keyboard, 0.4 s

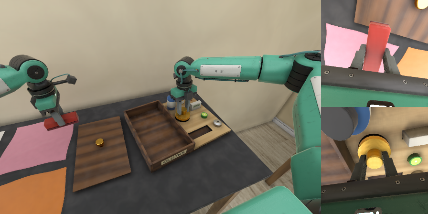R 109 460 516, 6 99 -13, 88 1 47, 33. L -385 400 398, 0 100 1, 43 1 -90, 35. Base. Head -20 40. Camera 527, 0 65 76, 100 0 0

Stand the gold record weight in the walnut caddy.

R> a1 f5 x8 L> x4
